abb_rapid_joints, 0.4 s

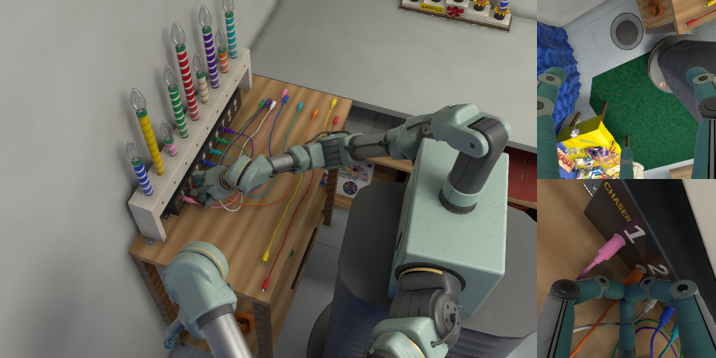R joints 43 18 -46 93 42 -106 149, 647 -154 31, 65 -15 -75, 17 -93 33, 1, tips 0 -10 133, 5 3 130, -8 5 133. L joints 137 58 -111 107 -107 128 -88, 400 333 362, 0 0 -100, 0 -100 0, 142, tips 0 82 147, 71 -41 147, -71 -41 147. Torso joints 328. Base. Camera 192 618 1303, 18 -55 -82, -96 -27 -3
T_ROB_R: MoveAbsJ [43.3,17.7,-46.2,93.0,41.6,-106.4,149.2], vmax, fine, tool0;
T_ROB_R: g_MoveTo 1.0;
T_ROB_R: Set_thumb [0.0,-9.9,132.9];
T_ROB_R: Set_index [5.4,2.8,129.9];
T_ROB_R: Set_middle [-7.9,5.5,133.2];
T_ROB_L: MoveAbsJ [137.5,57.9,-111.4,106.8,-106.7,127.5,-88.2], vmax, fine, tool0;
T_ROB_L: g_MoveTo 142.1;
T_ROB_L: Set_thumb [0.0,82.0,146.6];
T_ROB_L: Set_index [71.1,-41.0,146.5];
T_ROB_L: Set_middle [-71.1,-41.0,146.5];
Set_torso [328.2];
Set_base [0.0,0.0,0.0];

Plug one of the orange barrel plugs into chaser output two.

T_ROB_R: MoveAbsJ [45.4,17.2,-46.4,87.9,40.7,-102.1,146.3], vmax, fine, tool0;
T_ROB_R: g_MoveTo 0.0;
T_ROB_R: Set_thumb [0.0,-0.8,126.6];
T_ROB_R: Set_index [-1.3,-0.3,125.3];
T_ROB_R: Set_middle [3.2,-1.8,123.7];
T_ROB_L: MoveAbsJ [137.2,57.6,-111.5,106.4,-106.7,127.4,-88.3], vmax, fine, tool0;
Set_base [-0.2,0.0,0.0];
